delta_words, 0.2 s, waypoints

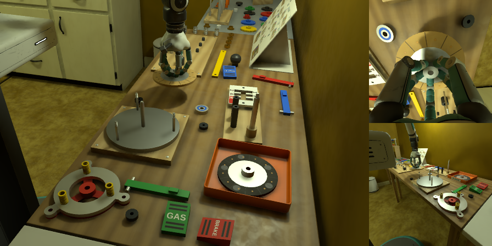R -24 513 1079, 0 100 0, -27 0 96, 26, tips 0 -21 146, 21 -7 147, 12 17 147, -13 17 147, -20 -6 146. Camera 613, 1 56 83, 100 -2 0

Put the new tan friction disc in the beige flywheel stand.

R left 7 up 37 near 21 tipaway 0 close 15t500512493i481507489m488484490r513485489l517505491
